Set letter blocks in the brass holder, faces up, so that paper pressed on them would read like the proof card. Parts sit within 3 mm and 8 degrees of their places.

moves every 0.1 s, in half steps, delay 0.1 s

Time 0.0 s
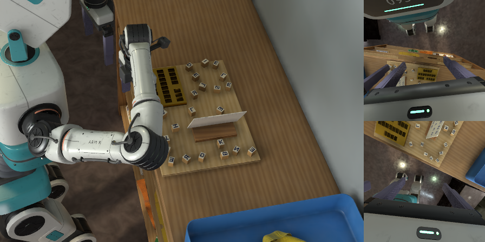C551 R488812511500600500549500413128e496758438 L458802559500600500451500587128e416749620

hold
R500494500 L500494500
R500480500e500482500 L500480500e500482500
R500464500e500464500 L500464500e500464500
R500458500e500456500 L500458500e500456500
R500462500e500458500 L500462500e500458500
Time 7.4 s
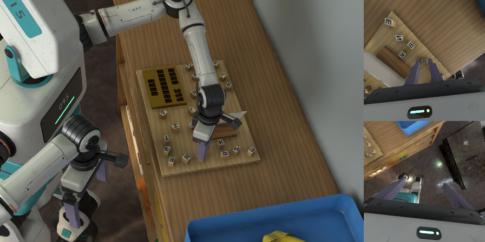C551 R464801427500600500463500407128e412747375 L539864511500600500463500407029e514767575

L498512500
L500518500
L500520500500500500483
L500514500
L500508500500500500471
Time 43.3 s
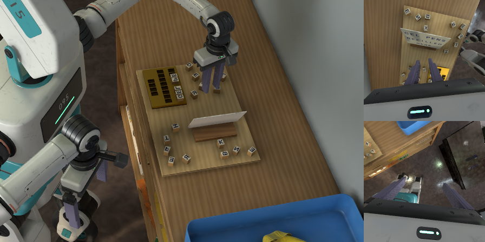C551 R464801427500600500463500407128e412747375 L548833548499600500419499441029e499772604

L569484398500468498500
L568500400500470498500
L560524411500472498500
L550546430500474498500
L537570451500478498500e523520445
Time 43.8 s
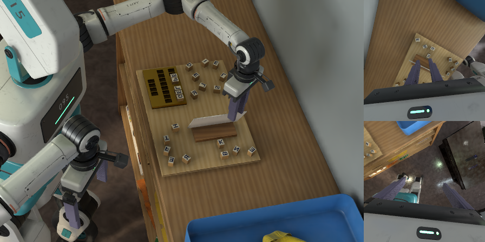C551 R464801427500600500463500407128e412747375 L564836522499600500439500421029e514770577

L525592469500482498500
L513598486500486498500
L502588500500488498500
L497568505500492498500
L498548507500496498500
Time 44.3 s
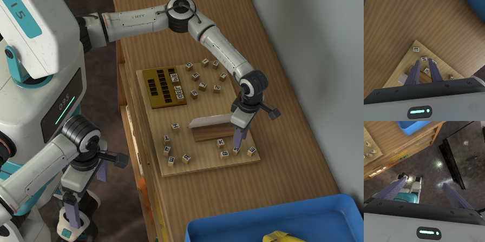C551 R464801427500600500464500407128e412748375 L567859518499600500450500413029e517779572

L499528504500498498500
L499516502
hold
L500502500
hold
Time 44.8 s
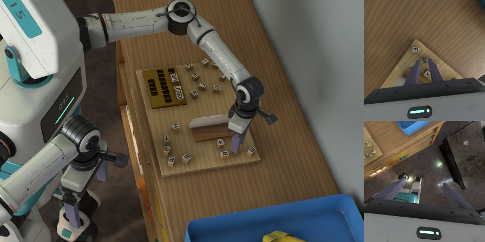C551 R464801427500600500463500407128e412748375 L567864519500600500451500413029e517781573

hold
L498508500
L498516499
L498522500500498500500
L500522500500498500483
L500516500
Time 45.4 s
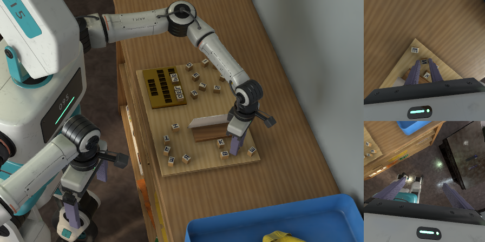C551 R464801427500600500463500407128e412748375 L567868519500600500452500412029e517783572

L500508500500500500471
L500502500
hold
hold
L500498500
L500484500
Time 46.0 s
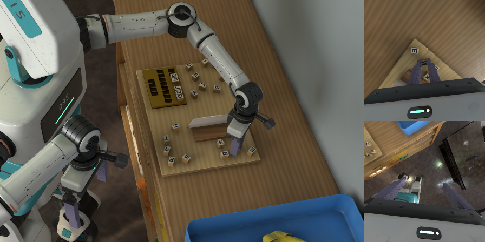C551 R464801427500600500463500407128e412748375 L567869519500600500452500412021e517783572

L500466500
L501446498500502500500
L503428495500504500500
L503418495500506500500
L501414498500508500500e495456497
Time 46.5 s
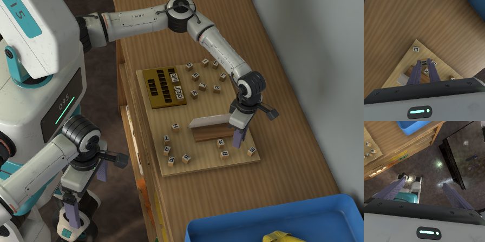C551 R464801427500600500463500407128e412748375 L567853518501600500449500414021e517776573

L496408507500512502500
L485406522500514502500
L473420542500518500500
L462440561500522500500
L448464581500524502500
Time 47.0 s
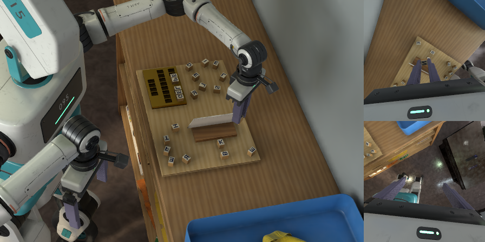C551 R464801427500600500463500407128e412747375 L562830526501600500437500423021e511767583

L439484594500526502500
L435504601500528502500
L433518603500530502500
L435530601500532502500
L434538599500532502500
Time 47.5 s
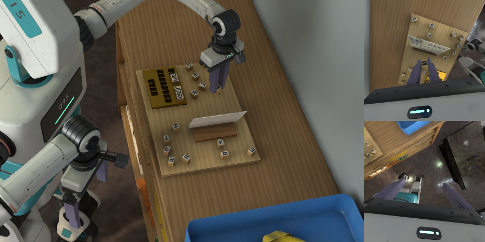C551 R464801427500600500463500407128e412748375 L544832554501600499418500443021e494774610

L436544599502530501500
L438548596502528501500
L439554594500524502500
L440558591500522502500
L442560589502518501500e404552530
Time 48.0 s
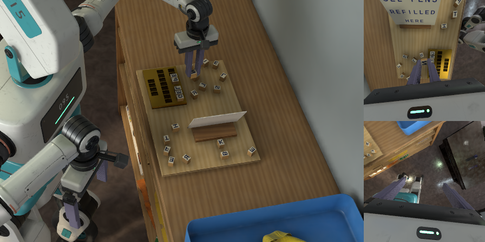C551 R464801427500600500463500407128e412748375 L527846580501600499406500466021e468788627

L447558583502516501500e410548520
L455552569500514500500e422534511
L462546555500510500500
L476532537502506500500
L485520522
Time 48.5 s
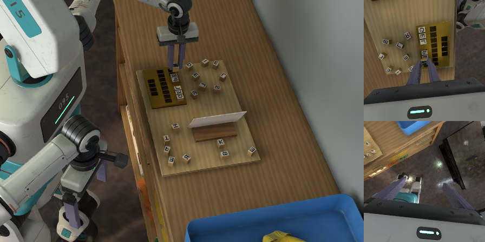C551 R464801427500600500463500407128e412747375 L516859598500600500403500476021e448797630

L494512510500502502500
L499508504
L500504502500500500500
hold
hold
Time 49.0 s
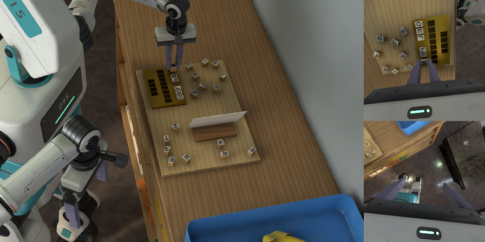C551 R464801427500600500463500407128e412747375 L515861599500600500403500477021e447797630

hold
L501510498
L501520498
L500522500
L500518500
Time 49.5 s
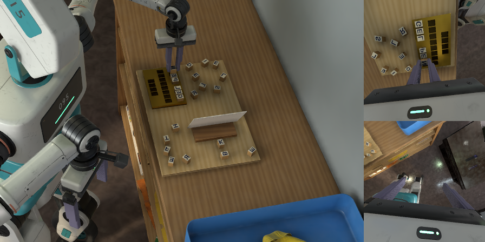C551 R464801427500600500463500407128e412747375 L515864599500600500403500477021e447797630

L500514500
L500512500
L500512500
L500510500
L500506500e500506500
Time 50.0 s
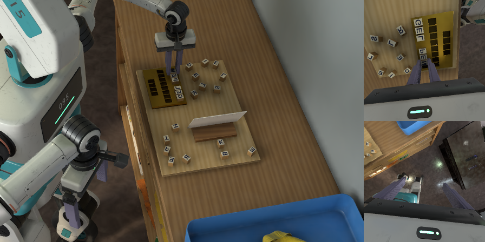C551 R464801427500600500463500407128e412747375 L515868599500600500403500477021e447796630

Le498506500
hold
hold
L500500500500500500510
L500500500500500500505
hold
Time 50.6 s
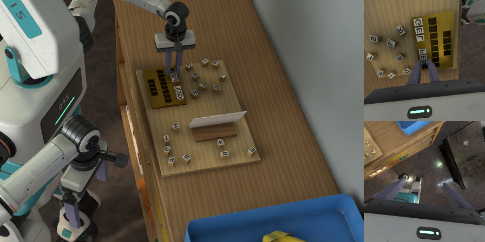C551 R464801427500600500463500407128e412748375 L515868599500600500403500477024e447797630

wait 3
L500500500500500500503
hold
L500498500
L500484500
L500472500
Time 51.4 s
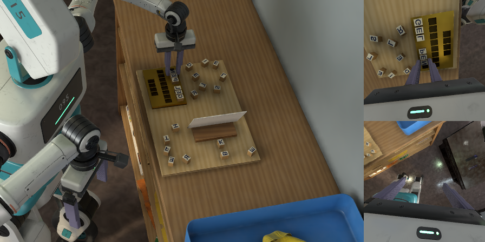C551 R464801427500600500463500407128e412748375 L515866599500600500403500477029e447797630

L502476500
L509486496
L526490489500504500500
L547490482500510500500
L571490472500516500500
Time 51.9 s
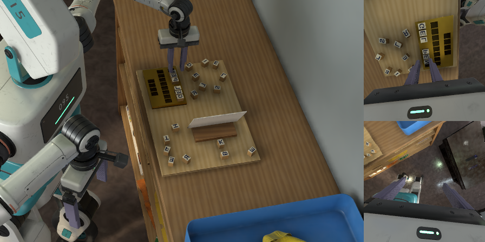C551 R464801427500600500463500407128e412748375 L521862597500600500402500481029e454794630

L592492464500520500500
L601496460500522500500
L601502460500524500500
L588508465500520498500e586466456
L571510472500516498500e568470458
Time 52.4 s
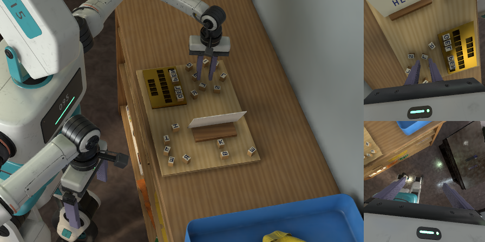C551 R464801427500600500464500407128e412747375 L547862586499600500400499500029e481784621

L547508482501512498500
L529506491501506498500
L513506495500502498500
L504506499
hold
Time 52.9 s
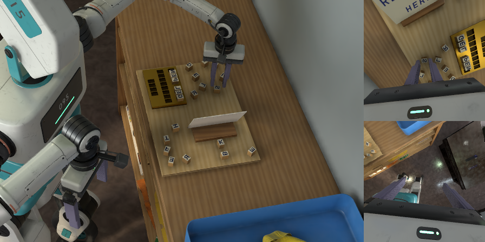C551 R464801427500600500463500407128e412747375 L554864583500600500400500506029e488782616

hold
hold
L498508500
L498516500500502500500
L500522500
L500522500500500500483
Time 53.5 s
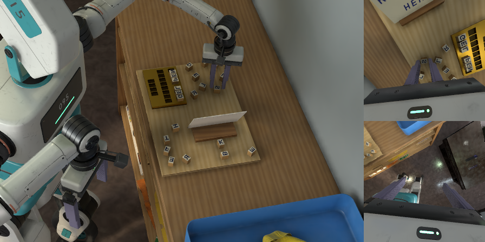C551 R464801427500600500463500407128e412747375 L554866583500600500400500507029e488782616

L500516500
L500506500500500500471
L500502500
hold
hold
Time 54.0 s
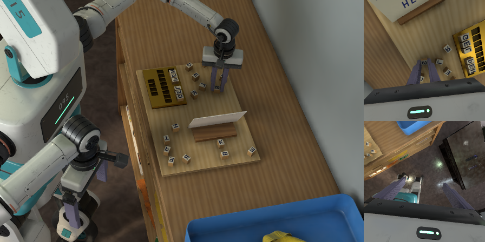C551 R464801427500600500463500407128e412747375 L554869583500600500400500507021e489783615

L500498500
L500484500
L498468500
L491458504500498500500
L478456512500496500500
L458466521500492500500
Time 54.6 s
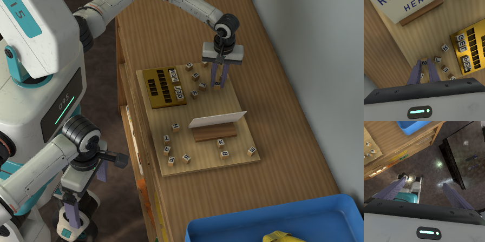C551 R464801427500600500463500407128e412747375 L552862584500600500400500506021e485782618

L438480532500488500500
L420490541500482502500
L406494546499480502500
L403500549500480502500e395548533
L407506548500478502500e398550521
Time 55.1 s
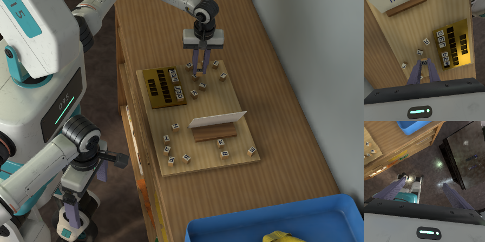C551 R464801427500600500463500407128e412748375 L532857595501600500400501491021e461792629

L421510538500482502500e416544509
L437512530500486502500e435530502
L460510520500490502500
L476508512
L489506505500498502500
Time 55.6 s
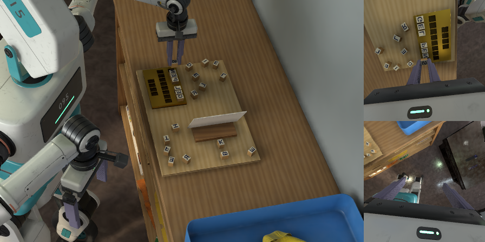C551 R464801427500600500464500407128e412747375 L515859603500600500403500478021e444800630

L497506503
hold
L500502500
hold
hold
L502512500
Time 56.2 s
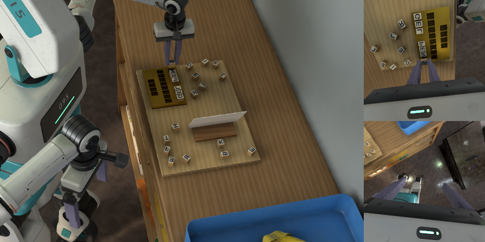C551 R464801427500600500463500407128e412747375 L514861604500600500403500477021e444800630

L502522500
L500522500
L500518500
L500514500
L500512500
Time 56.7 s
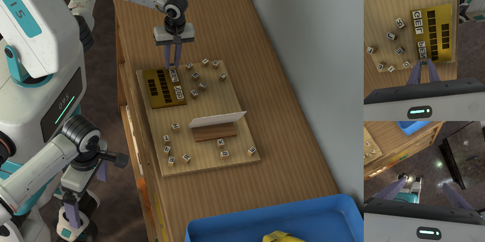C551 R464801427500600500463500407128e412747375 L514866604500600500403500477021e444799630

L500510500
L500510500
hold
hold
hold
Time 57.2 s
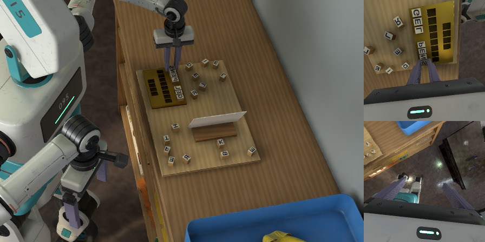C551 R464801427500600500463500407128e412747375 L514868604500600500403500477021e444799630

L500500500500500500510
L500500500500500500505
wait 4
L500500500500500500503
hold
L500492500
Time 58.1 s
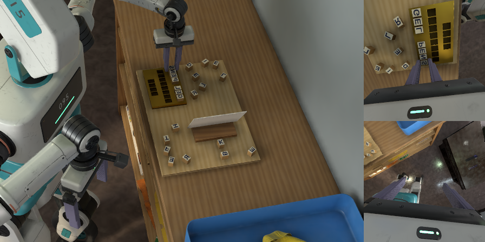C551 R464801427500600500463500407128e412747375 L514868604500600500403500477026e444799630

L500478500e500510498
L501472496500494500500e502506500
L504480493500482500500e508500500
L511488485500464500500
L520492474500440500500
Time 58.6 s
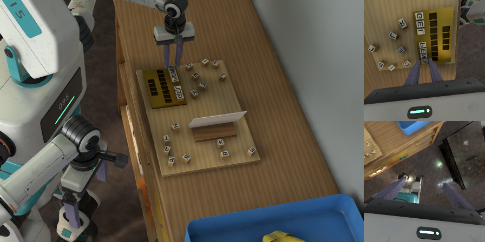C551 R464801427500600500463500407128e412747375 L515863603500600500405500467029e446799630

L528494462500422500500
L533494452500410500500e551486498
L542494444500406500500e566484492
L546496437500404500500
L544500437500404498500
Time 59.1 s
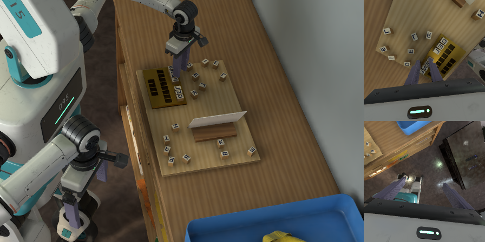C551 R464801427500600500463500407128e412747375 L523861592500600501449500414029e458795629

L538506447500404498500
L530508455498408499500
L524506465498414499500
L518504475500430500500
L513504484500454500500
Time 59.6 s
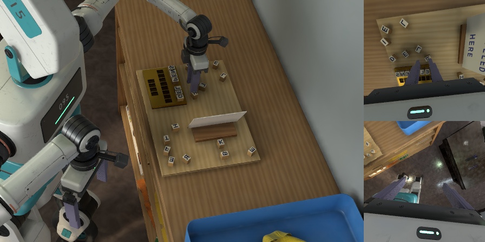C551 R464801427500600500464500407128e412747375 L533862577500600500539500408029e476786624

L508504492500474498500
L501506498
L500506498
hold
L500500500
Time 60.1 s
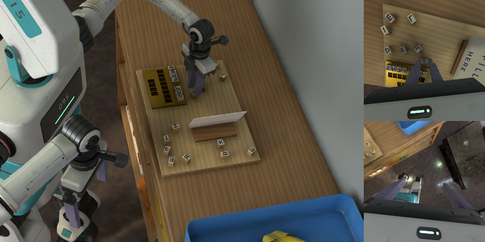C551 R464801427500600500464500407128e412747375 L534864575500600500554500416029e477786623

hold
hold
L500508500
L500516500
L500520500
L500522500500500500483
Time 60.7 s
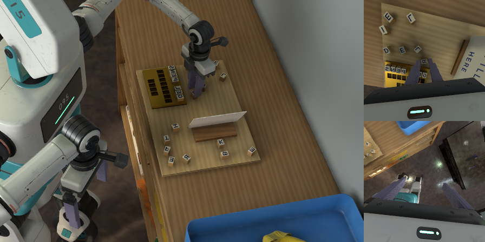C551 R464801427500600500463500407128e412747375 L534866576500600500554500416029e477786623

L500516500
L498508500500500500471
L500502500
hold
hold
L500498500
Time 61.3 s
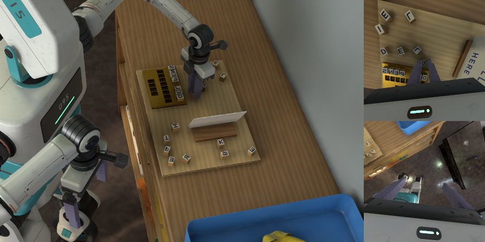C551 R464801427500600500463500407128e412747375 L534869576500600500554500416021e477786623

L500486500
L500470500500502500500
L496458499500512500500
L491456496500524500500
L484472496500548502500
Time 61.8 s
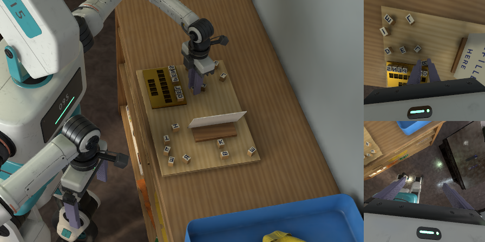C551 R464801427500600500463500407128e412747375 L533861575501600500546500411021e475786624

L477488491500570502500
L468496487500584500500
L459496485500592500500
L452498483500594500500
L450500482500594500500
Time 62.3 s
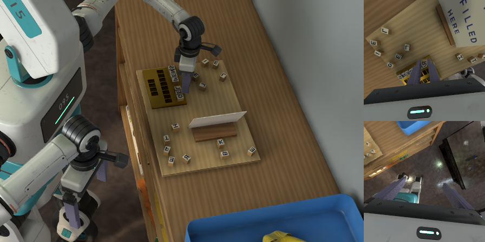C551 R464801427500600500463500407128e412747375 L523859572501600500469500405021e471788626

L455502485499596502500
L462504487499594502500e484510504
L470506489500588502500e488512501
L477504491500578500500
L486502493500558500500
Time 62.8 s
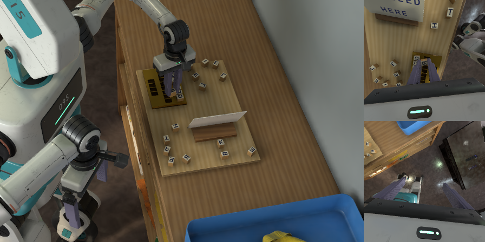C551 R464801427500600500464500407128e412747375 L514859568500600500408500461021e467790627

L491504496500536500500
L495504497500516500500
L498506500
hold
hold
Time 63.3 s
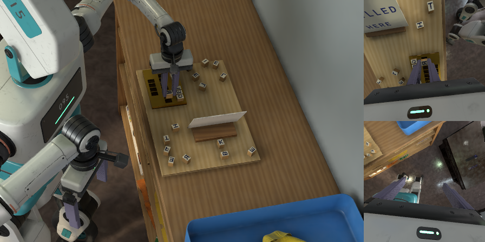C551 R464801427500600500463500407128e412747375 L512861568500600500403500477021e466790627

L500500500500500500500
hold
L500502500
L500510500
L500520500
L502522500
L502518500
L500514500
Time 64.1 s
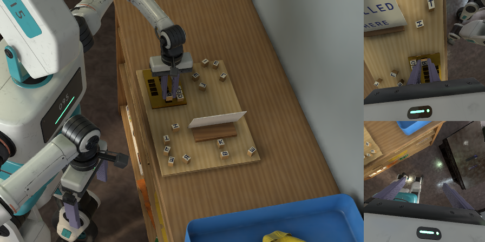C551 R464801427500600500463500407128e412747375 L512865568500600500403500477021e467790627

L500512500
L500510500
L500510500
hold
hold
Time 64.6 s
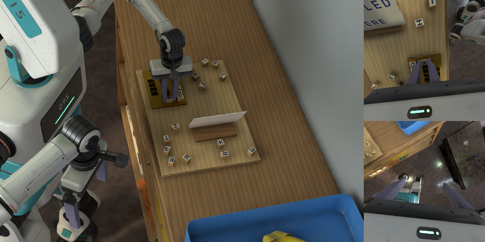C551 R464801427500600500463500407128e412747375 L512868568500600500403500477021e467790627

hold
L500500500500500500510
L500500500500500500505
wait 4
L500500500500500500503
hold
L500492500
